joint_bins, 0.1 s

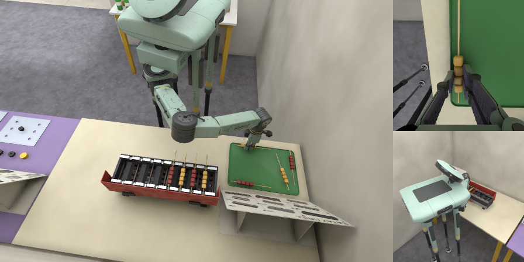R joints -40 106 -101 101 -76 76 31, 235 513 32, 0 0 -100, 96 28 0, 18. Torso joints 605. Base. Camera 864 457 985, -52 -21 -83, -40 92 2

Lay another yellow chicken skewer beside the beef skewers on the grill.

131 133 134 128 133 133 124 30 128 128 128 128
